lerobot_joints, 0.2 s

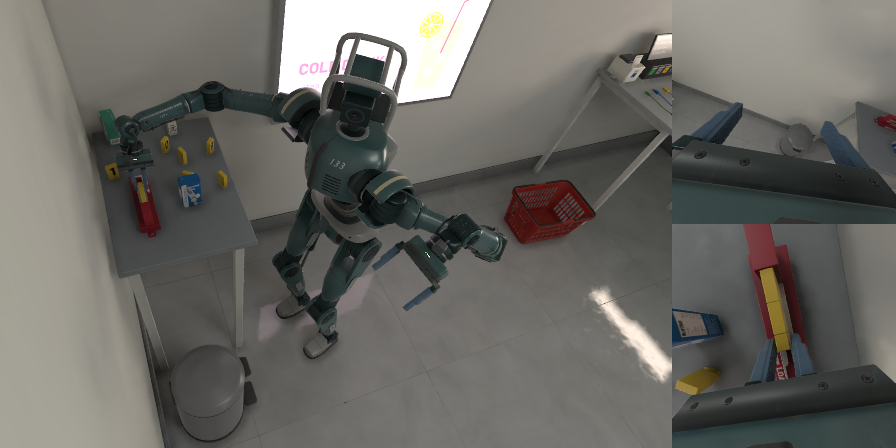R joints 74 55 -76 60 -78 80 -75, 557 -398 72, 9 34 -94, 97 -23 1, 22. L joints 100 127 -50 126 -65 74 4, 269 464 411, 84 -6 -54, -5 -100 3, 110. Torso joints 477. Base. Camera 826 733 1298, -48 -42 -77, -79 59 17
{"right_j1.pos": 74.4, "right_j2.pos": 54.8, "right_j3.pos": -76.3, "right_j4.pos": 59.8, "right_j5.pos": -78.2, "right_j6.pos": 79.9, "right_j7.pos": -75.0, "right_grip.pos": 20, "left_j1.pos": 99.6, "left_j2.pos": 127.2, "left_j3.pos": -49.6, "left_j4.pos": 125.7, "left_j5.pos": -64.8, "left_j6.pos": 74.3, "left_j7.pos": 4.1, "left_grip.pos": 100, "t1.pos": 477.0, "forward.pos": 0.0, "left.pos": 0.0, "turn_left.pos": 0.0}

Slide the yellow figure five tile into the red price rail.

{"right_j1.pos": 75.0, "right_j2.pos": 55.0, "right_j3.pos": -76.2, "right_j4.pos": 59.9, "right_j5.pos": -78.3, "right_j6.pos": 80.6, "right_j7.pos": -74.8, "right_grip.pos": 20, "left_j1.pos": 99.6, "left_j2.pos": 127.2, "left_j3.pos": -49.7, "left_j4.pos": 125.7, "left_j5.pos": -64.8, "left_j6.pos": 74.3, "left_j7.pos": 4.1, "left_grip.pos": 100, "t1.pos": 477.1, "forward.pos": 0.1, "left.pos": -0.2, "turn_left.pos": 0.0}
